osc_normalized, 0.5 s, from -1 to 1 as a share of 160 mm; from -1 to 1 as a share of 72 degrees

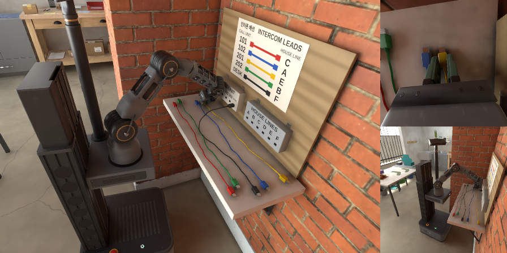R 525 272 22, -12 58 -81, 98 20 0, 17. Base. Camera 116 -806 679, 24 77 -59, 96 -26 5

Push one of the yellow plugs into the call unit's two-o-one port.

[-0.037, -0.028, 0.234, 0.000, 0.001, -0.127, 1.00, 0.000, 0.000, 0.000]
